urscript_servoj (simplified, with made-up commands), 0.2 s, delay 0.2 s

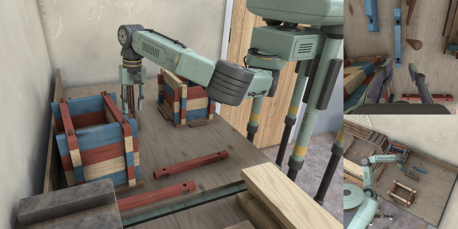R joints -41 104 76 106 -105 -98 23, 688 -114 953, 5 0 -100, -100 0 -5, 40. Torso joints 616. Base. Camera 843 673 1340, -32 -82 -47, -93 36 1
servoj([-0.7150, 1.8229, 1.3329, 1.8459, -1.8310, -1.7019, 0.3929])
rq_move(171)
set_torso([0.616])
set_base([0.000, 0.000, 0.0000])

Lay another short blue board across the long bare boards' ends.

servoj([-0.7049, 1.7691, 1.4117, 1.8600, -1.7397, -1.6374, 0.3942])
